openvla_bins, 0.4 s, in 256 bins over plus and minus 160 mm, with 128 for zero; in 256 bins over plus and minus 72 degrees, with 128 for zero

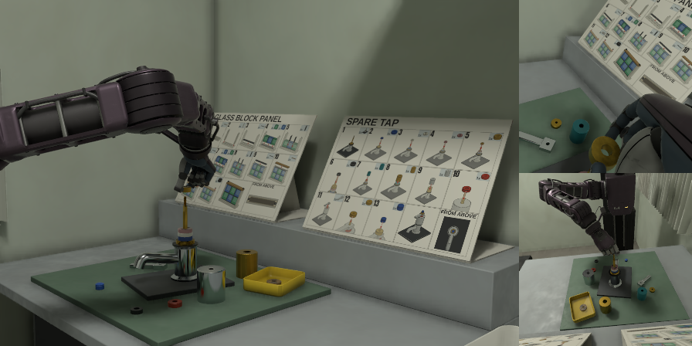R -163 41 1297, -33 92 22, 32 -10 94, 14, tips 14 21 91, 14 57 92, 5 38 53, -9 36 47, -18 35 43. Camera 1202, 1 -99 -11

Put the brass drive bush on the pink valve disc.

129 129 128 128 128 128 34 128 125 129 128 131 129 128 127 130 128 127 129 128 128 128
